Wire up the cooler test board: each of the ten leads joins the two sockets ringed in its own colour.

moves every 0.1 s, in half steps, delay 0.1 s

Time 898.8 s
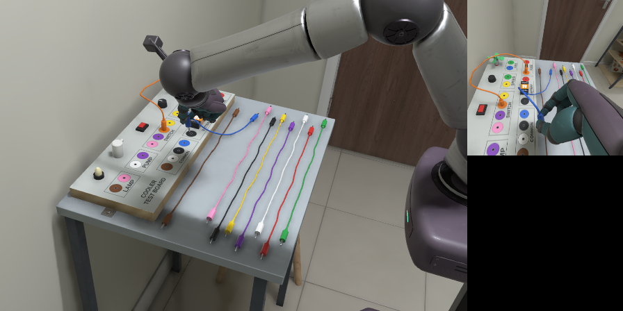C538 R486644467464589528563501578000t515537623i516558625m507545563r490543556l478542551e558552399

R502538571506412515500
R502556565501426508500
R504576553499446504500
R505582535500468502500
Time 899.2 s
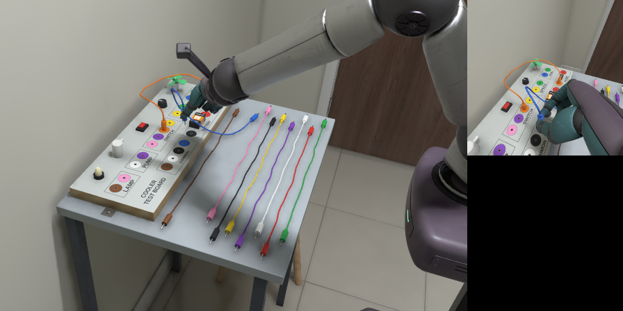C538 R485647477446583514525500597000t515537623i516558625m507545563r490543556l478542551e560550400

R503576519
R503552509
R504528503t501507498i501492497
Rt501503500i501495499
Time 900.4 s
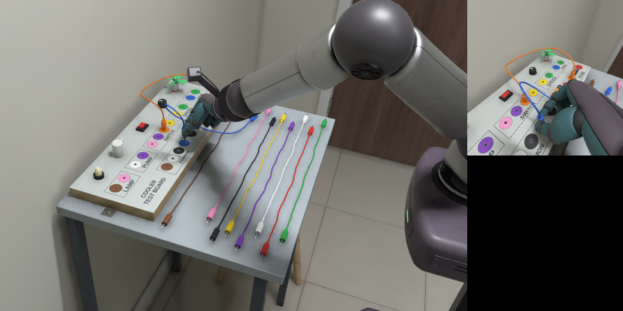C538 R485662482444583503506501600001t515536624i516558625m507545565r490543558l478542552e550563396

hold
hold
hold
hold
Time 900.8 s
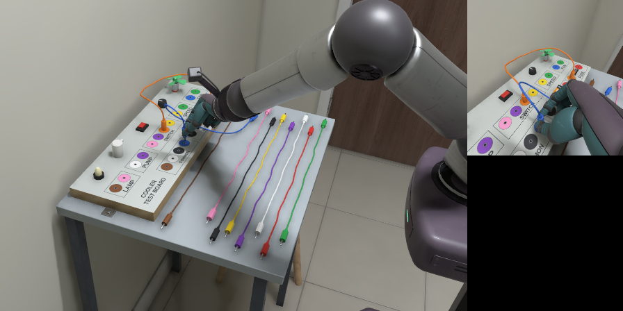C538 R485662482444583503506501600001t515536624i516558625m507545565r490543558l478542552e550563396

hold
R502488500
R502478502
R504478503489500504500
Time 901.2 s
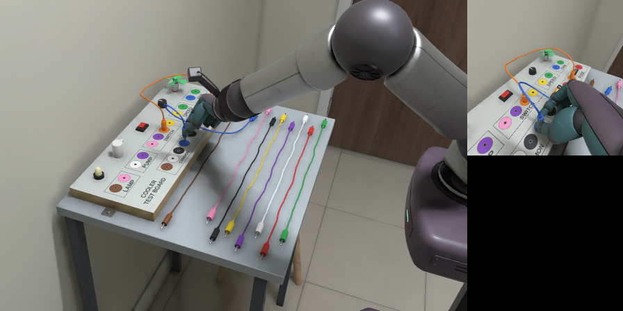C538 R485662482444583503506501600001t515536624i516558625m507545565r490543558l478542552e550563396

R506490503480500509500
R504506503480500509500
R502518502
R502518500
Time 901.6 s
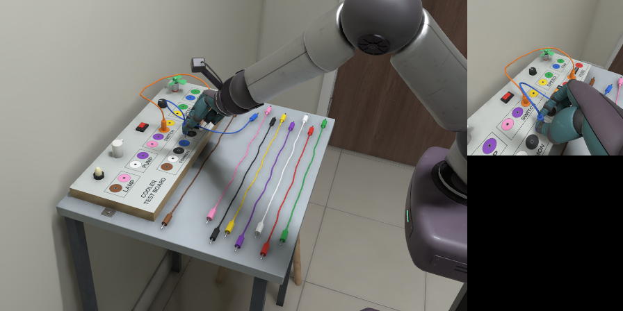C538 R485660482441581498507507600001t515536624i516558625m507545565r490543558l478542552e553557403

R502512500498500502500
hold
hold
hold
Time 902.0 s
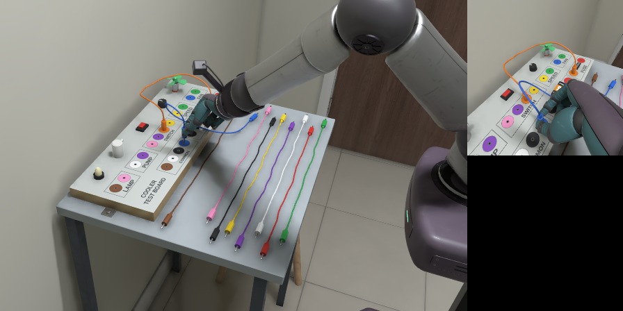C538 R485662482440580495506511599001t515536624i516558625m507545565r490543558l478542552e551559404

hold
hold
hold
hold
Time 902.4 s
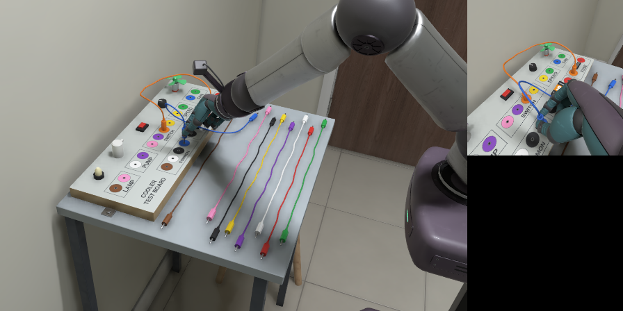C538 R485662482440580495506511599001t515536624i516558625m507545565r490543558l478542552e551559404

Rt501507498i500493498l500499501
Ri501493498
R504500501500500502500m500500499r500500499
R504502501l500501499
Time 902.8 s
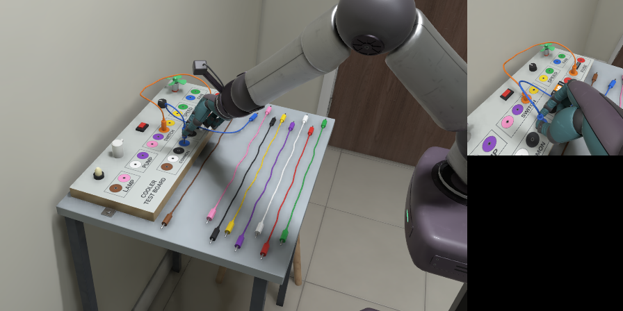C538 R485662482440580495506511599001t515536624i516558625m507545565r490543558l478541553e551559404

R504506501
R502508500
R502510500
R502510500
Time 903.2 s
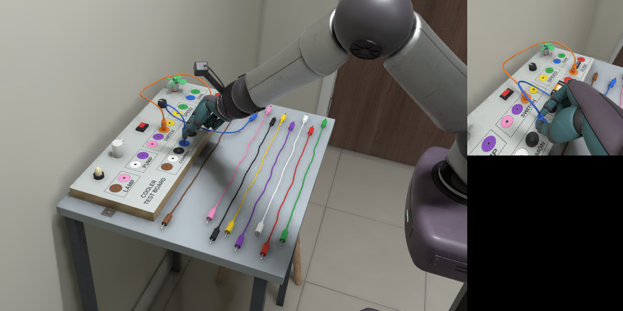C538 R485663482439579495506511599001t515536624i516558625m507545564r490543557l478542552e551560403

R502510500
R502512500
R502512500t501509498i501491497r500500499
Rt501511497i501489496m500500499
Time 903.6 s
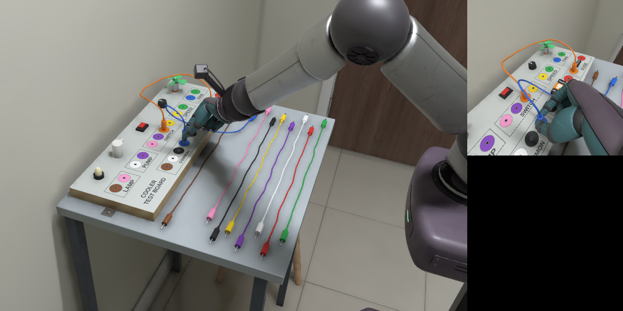C538 R485664482439579495506511599000t516536624i517558625m507545564r490543557l478542552e550562402

R502508498t501513496i502488496
R502498500t501515495i502486495
hold
Rl500500499
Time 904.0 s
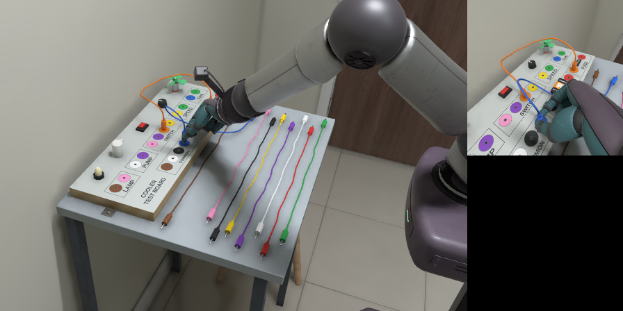C538 R485665482439579495506511599000t516536624i517557625m507545563r490543556l478542551e549562401

hold
hold
hold
Rt501512496i502489496
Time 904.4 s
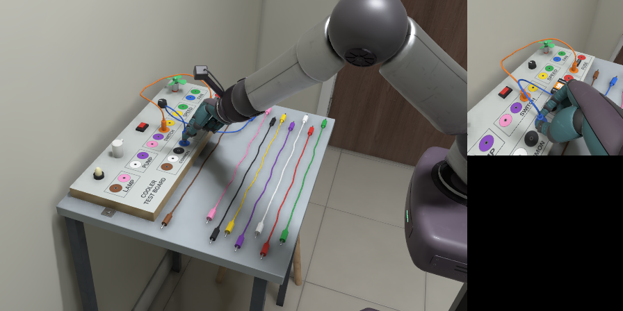C538 R485665482439579495506511599000t515536624i516557625m507545563r490543556l478542551e549562402

Rt501507498i501493498
hold
Ri501493498l500500501
R502498500t501503499i501496499
